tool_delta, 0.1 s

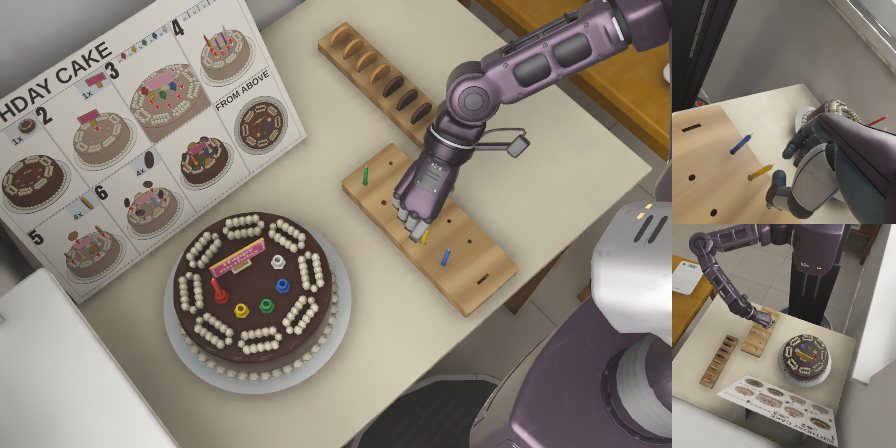R 115 909 394, -3 100 -4, -52 -5 -85, 7, tips 15 25 90, 15 54 92, 5 36 62, -9 34 56, -18 32 50. Base. Camera 991, -1 92 40, 100 1 0

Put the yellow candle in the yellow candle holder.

R503502508500500500501t500500500i500500500m500500500r500500499l500500499 B500500500
